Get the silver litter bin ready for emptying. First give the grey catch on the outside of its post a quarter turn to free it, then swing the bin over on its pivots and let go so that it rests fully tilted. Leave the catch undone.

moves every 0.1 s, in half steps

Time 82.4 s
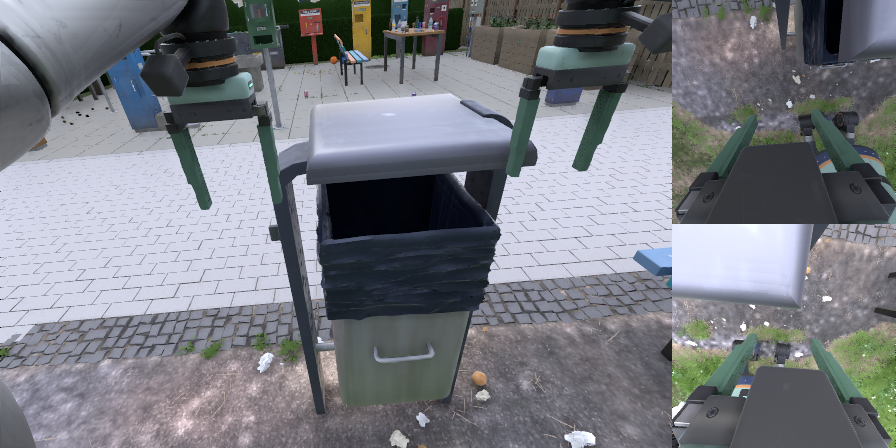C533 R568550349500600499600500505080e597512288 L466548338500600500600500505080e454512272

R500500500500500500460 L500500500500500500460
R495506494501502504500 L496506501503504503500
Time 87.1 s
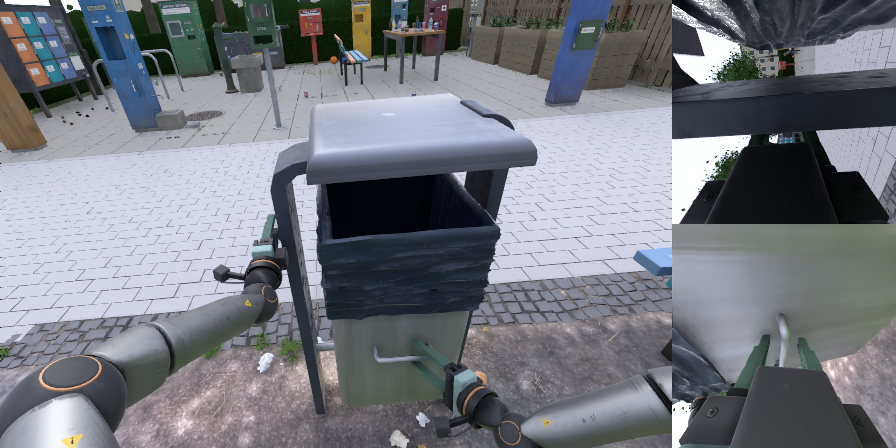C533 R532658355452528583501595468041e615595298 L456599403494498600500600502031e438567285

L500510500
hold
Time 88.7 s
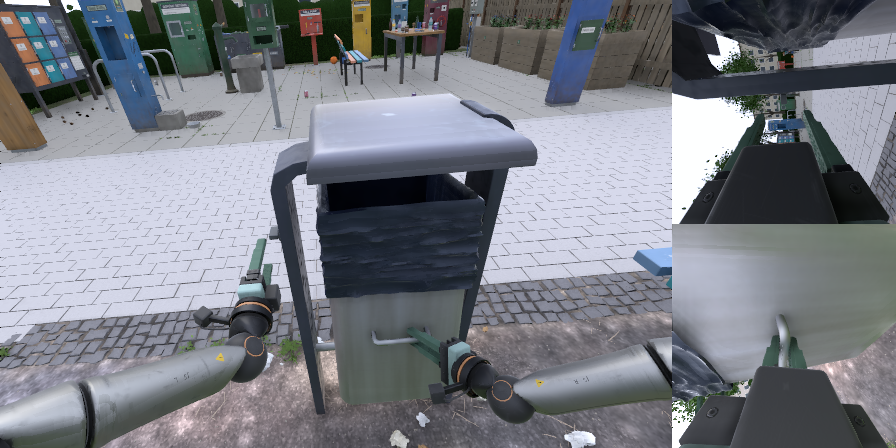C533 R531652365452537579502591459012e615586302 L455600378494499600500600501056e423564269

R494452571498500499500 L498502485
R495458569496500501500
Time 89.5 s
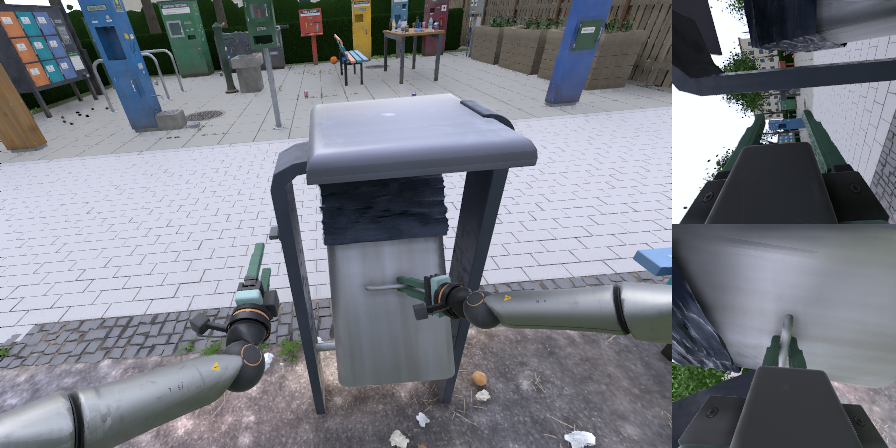C533 R530642393452545575503587450012e603576306 L455601376494498600500600502056e422564268

R496486530496500501500 L501498498
R497486524
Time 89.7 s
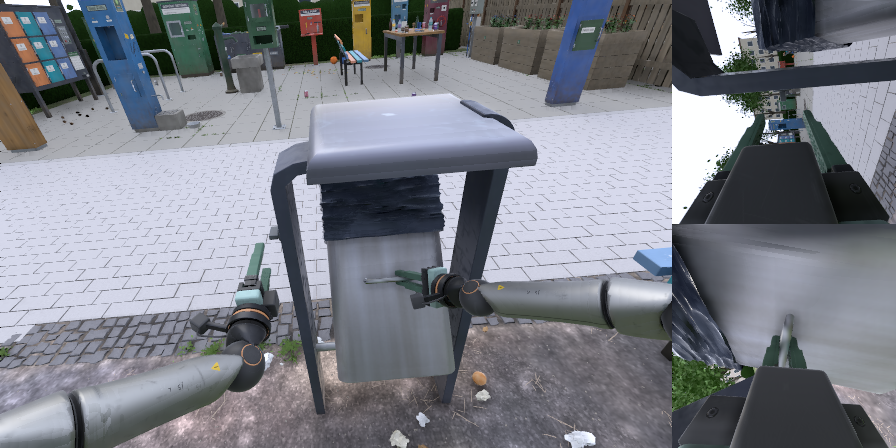C533 R530641398452546574503586449012e598576306 L455601376494498600500600502056e422564268

R498488514498500501500
R497490510
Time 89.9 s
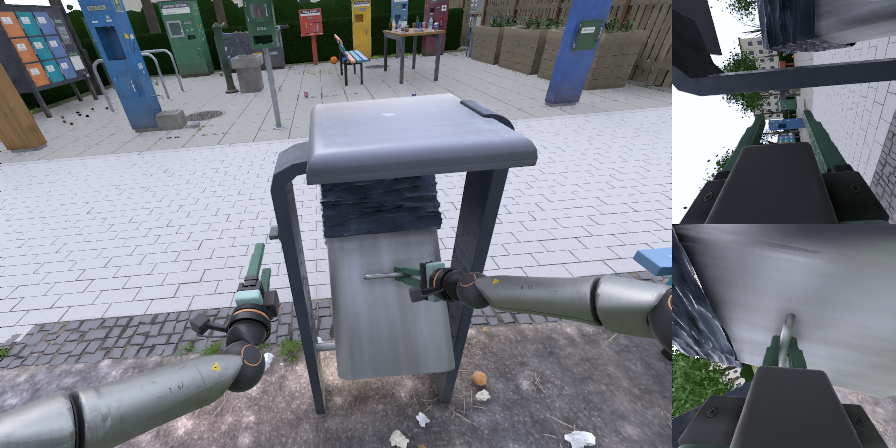C533 R530641401452547574503585448012e595577306 L455601376494498600500600502056e422565268

R496490505
R498490508500500500500
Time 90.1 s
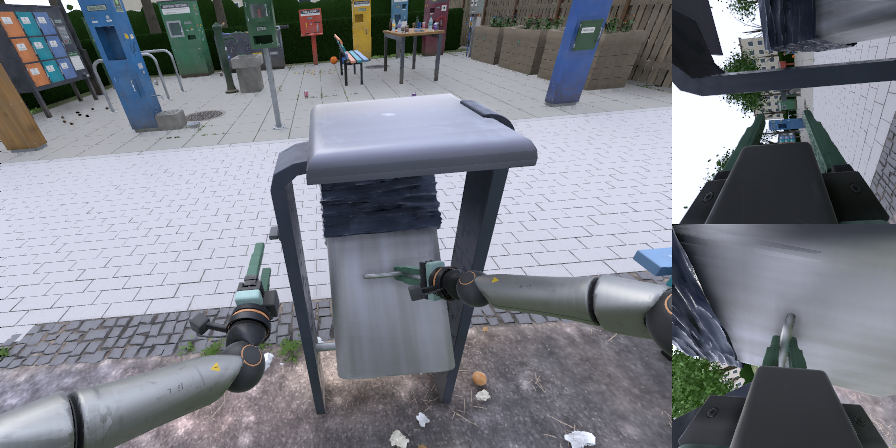C533 R530641401452548574503585447012e594577306 L455600376494498600500600502056e422564268

R497488510
hold
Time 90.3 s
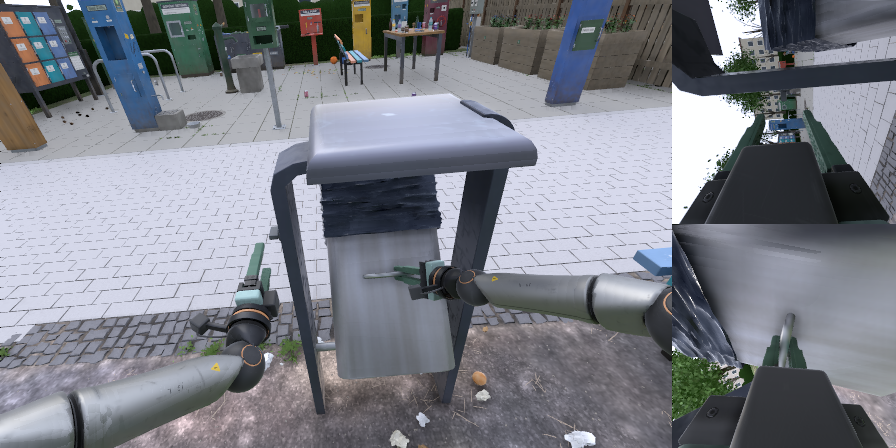C533 R530641401452549573504584446012e594576306 L455601376494498600500600502056e422565268

hold
R497492510504500501514
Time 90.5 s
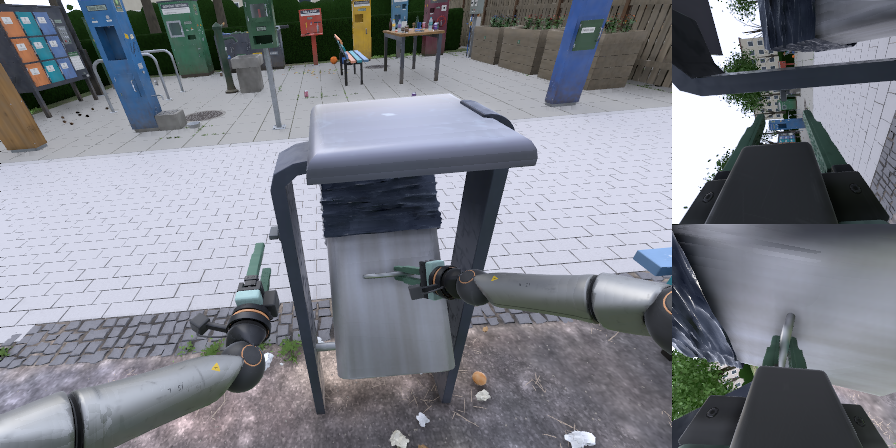C533 R530641401452549573504584446012e594576306 L455601376494498600500600502056e422565268

hold
hold
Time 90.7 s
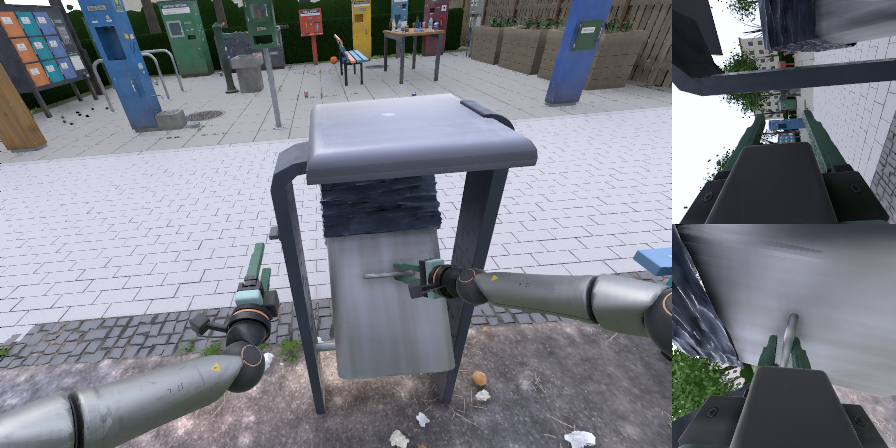C533 R529640402452547574503585447025e593576306 L455601376494498600500600502056e422565268

hold
R502502499500500500530
